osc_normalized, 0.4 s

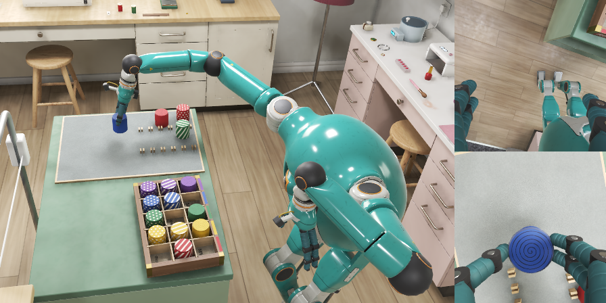R 557 -613 140, 24 -12 -96, -40 -92 1, 47, tips 0 -33 145, 12 32 146, -12 32 147. L 330 251 248, -1 -1 -100, 0 -100 1, 126, tips 0 75 145, 12 -74 147, -12 -74 147. Base. Camera 915 924 1242, -37 -68 -63, -90 43 6

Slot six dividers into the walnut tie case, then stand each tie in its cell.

[-0.154, 0.549, 0.069, 0.009, -0.001, -0.267, 0.48, 0.000, 0.000, 0.000, 0.000, 0.000, 0.000, 0.000, 0.000, 0.000, 0.000, 0.000, 0.000, 0.000, 0.000, 0.000, -1.00, 0.000, 0.000, 0.000, 0.000, 0.000, 0.000, 0.000, 0.000, 0.000, 0.000, 0.000, 0.000]
